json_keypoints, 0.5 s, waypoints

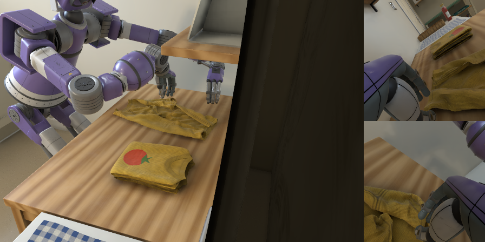R 448 88 83, 0 0 -100, -5 100 0, 12, tips 16 36 123, 21 62 124, 4 64 124, -13 65 122. L 633 141 74, 9 -35 -93, -24 90 -36, 25, tips 15 -27 124, 21 -66 125, 4 -66 125, -13 -67 121. Base. Camera 940 -932 592, -32 81 -49, 92 39 3
{"right": {"points": [448.4, 88.1, 202.9, 449.1, 72.2, 82.9, 447.6, 104.5, 82.9], "thumb": [15.9, 35.8, 122.6], "index": [20.9, 61.9, 124.2], "middle": [4.1, 64.4, 124.4], "ring": [-12.6, 64.6, 121.8]}, "left": {"points": [622.6, 182.1, 186.3, 628.1, 160.8, 66.3, 638.7, 120.3, 82.3], "thumb": [14.9, -26.6, 123.8], "index": [20.8, -66.4, 125.0], "middle": [3.6, -66.5, 125.0], "ring": [-12.8, -67.0, 121.4]}, "base": [0.0, 0.0, 0.000]}

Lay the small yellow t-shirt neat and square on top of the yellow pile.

{"right": {"points": [443.8, 117.3, 184.0, 445.5, 97.7, 64.0, 441.5, 136.9, 64.0], "thumb": [15.1, 29.5, 124.2], "index": [20.9, 63.5, 125.2], "middle": [4.1, 63.9, 124.9], "ring": [-12.6, 64.5, 121.9]}, "left": {"points": [637.2, 123.1, 168.8, 645.9, 99.3, 49.4, 660.2, 59.9, 66.9], "thumb": [14.9, -26.7, 123.8], "index": [21.0, -67.0, 125.1], "middle": [3.6, -66.3, 125.0], "ring": [-12.8, -67.2, 121.4]}}
